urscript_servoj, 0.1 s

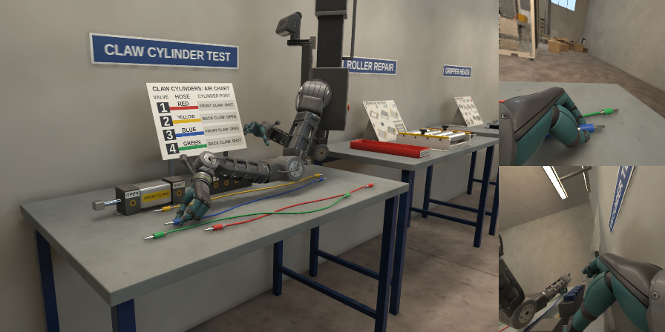R joints -1 15 -34 126 80 -49 -12, 300 117 170, -34 85 -41, 60 53 60, 96, tips 15 -12 123, 21 106 124, 4 106 125, -13 107 122. L joints 10 26 44 78 -34 -69 116, 355 850 20, 43 57 -70, 80 -60 0, 2, tips 15 -34 124, 16 -59 125, 6 -44 70, -10 -40 62. Torso joints 313. Base. Camera -112 1824 413, 25 -94 -21, -97 -26 1
servoj([-0.0089, 0.2571, -0.5977, 2.1978, 1.3976, -0.8483, -0.2119]) # right
rq_move(0) # right
set_thumb([0.015, -0.012, 0.123]) # right
set_index([0.021, 0.106, 0.124]) # right
set_middle([0.004, 0.106, 0.125]) # right
set_ring([-0.013, 0.107, 0.122]) # right
servoj([0.1759, 0.4592, 0.7716, 1.3588, -0.5870, -1.2072, 2.0187]) # left
rq_move(248) # left
set_thumb([0.015, -0.034, 0.124]) # left
set_index([0.016, -0.059, 0.125]) # left
set_middle([0.006, -0.044, 0.070]) # left
set_ring([-0.010, -0.040, 0.062]) # left
set_torso([0.313])
set_base([0.000, 0.000, 0.0000])

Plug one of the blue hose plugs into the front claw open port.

servoj([-0.0090, 0.2566, -0.5985, 2.1988, 1.3959, -0.8480, -0.2098]) # right
servoj([0.1263, 0.4850, 0.7906, 1.4477, -0.4851, -1.1967, 1.9046]) # left
rq_move(254) # left
set_thumb([0.016, -0.047, 0.119]) # left
set_index([0.018, -0.046, 0.120]) # left
set_middle([0.006, -0.044, 0.067]) # left
set_ring([-0.010, -0.040, 0.059]) # left
set_base([0.000, 0.000, 0.0001])
